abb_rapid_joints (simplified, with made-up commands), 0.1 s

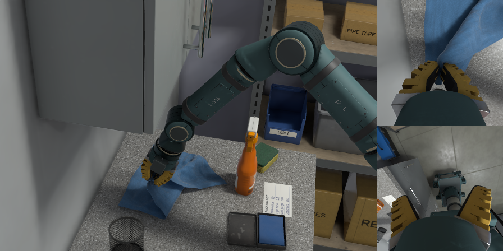R joints -43 37 -9 104 -14 52 44, 459 75 249, 0 0 -100, 0 -100 0, 87. L joints 61 31 -28 95 26 19 -102, 135 766 91, 0 33 -94, 1 -94 -33, 1. Torso joints 184. Camera -905 384 1058, 78 22 -59, 31 -95 5
T_ROB_R: MoveAbsJ [-42.7,36.5,-9.4,103.8,-13.7,52.4,44.1], v10, fine, tool0;
T_ROB_R: g_MoveTo 87.0;
T_ROB_L: MoveAbsJ [60.9,31.3,-28.2,95.2,26.0,18.6,-101.6], v10, fine, tool0;
T_ROB_L: g_MoveTo 0.8;
Set_torso [184.5];

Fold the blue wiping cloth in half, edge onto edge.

T_ROB_R: MoveAbsJ [-42.7,36.5,-9.4,103.9,-13.7,52.4,44.1], v10, fine, tool0;
T_ROB_L: MoveAbsJ [65.5,36.0,-25.5,88.7,27.5,19.3,-103.4], v300, fine, tool0;
T_ROB_L: g_MoveTo 1.0;
